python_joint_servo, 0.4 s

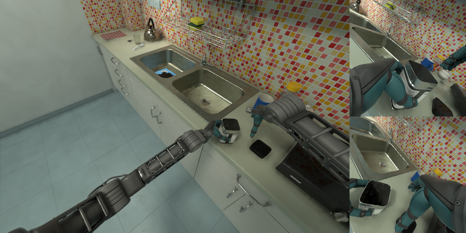R joints 93 19 -97 63 -112 60 -131, 734 -86 149, 0 0 -100, 100 6 0, 96, tips 15 -11 123, 21 105 125, 4 104 126, -13 105 122. L joints 33 9 -32 75 17 -29 82, 723 4 53, 39 -82 -42, -90 -43 0, 69, tips 15 -5 124, 21 -89 125, 4 -89 125, -12 -89 121. Torso joints 337. Camera 230 36 639, 59 31 -75, 46 -89 0
right.servo_j([1.626, 0.337, -1.688, 1.103, -1.948, 1.039, -2.293])
right.gripper.move(0.096)
right.move_thumb(0.015, -0.011, 0.123)
right.move_index(0.021, 0.105, 0.125)
right.move_middle(0.004, 0.104, 0.126)
right.move_ring(-0.013, 0.105, 0.122)
left.servo_j([0.568, 0.155, -0.564, 1.317, 0.294, -0.509, 1.428])
left.gripper.move(0.069)
left.move_thumb(0.015, -0.005, 0.124)
left.move_index(0.021, -0.089, 0.125)
left.move_middle(0.004, -0.089, 0.125)
left.move_ring(-0.012, -0.089, 0.121)
torso.move(0.337)

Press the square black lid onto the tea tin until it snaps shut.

right.servo_j([1.636, 0.365, -1.706, 1.115, -1.987, 1.086, -2.167])
right.move_index(0.021, 0.104, 0.125)
right.move_middle(0.004, 0.105, 0.126)
right.move_ring(-0.012, 0.104, 0.122)
left.gripper.move(0.054)
left.move_thumb(0.015, -0.023, 0.123)
left.move_index(0.021, -0.079, 0.125)
left.move_middle(0.004, -0.085, 0.125)
left.move_ring(-0.012, -0.086, 0.121)
